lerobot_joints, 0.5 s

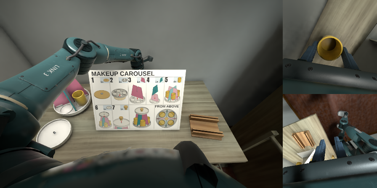R joints 104 93 -102 119 -75 90 -79, 317 -377 241, -7 25 -97, -97 -25 0, 25. L joints 84 17 -125 40 -53 50 -40, 647 196 62, 17 -21 -96, -78 -62 0, 63. Torso joints 458. Base. Head 19 48. Camera 104 26 584, 63 22 -74, 33 -95 0
{"right_j1.pos": 104.2, "right_j2.pos": 93.4, "right_j3.pos": -101.9, "right_j4.pos": 118.9, "right_j5.pos": -75.1, "right_j6.pos": 89.7, "right_j7.pos": -78.6, "right_grip.pos": 23, "left_j1.pos": 84.2, "left_j2.pos": 17.2, "left_j3.pos": -125.0, "left_j4.pos": 39.7, "left_j5.pos": -52.7, "left_j6.pos": 50.4, "left_j7.pos": -39.8, "left_grip.pos": 57, "t1.pos": 458.3, "forward.pos": 0.0, "left.pos": 0.0, "turn_left.pos": 0.0, "pan.pos": 19.0, "tilt.pos": 48.0}

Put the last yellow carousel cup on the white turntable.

{"right_j1.pos": 104.2, "right_j2.pos": 93.4, "right_j3.pos": -101.9, "right_j4.pos": 118.9, "right_j5.pos": -75.1, "right_j6.pos": 89.7, "right_j7.pos": -78.6, "right_grip.pos": 23, "left_j1.pos": 84.1, "left_j2.pos": 17.2, "left_j3.pos": -124.9, "left_j4.pos": 39.5, "left_j5.pos": -52.7, "left_j6.pos": 50.5, "left_j7.pos": -39.8, "left_grip.pos": 49, "t1.pos": 458.3, "forward.pos": 0.2, "left.pos": 0.1, "turn_left.pos": 0.0, "pan.pos": 19.1, "tilt.pos": 48.0}
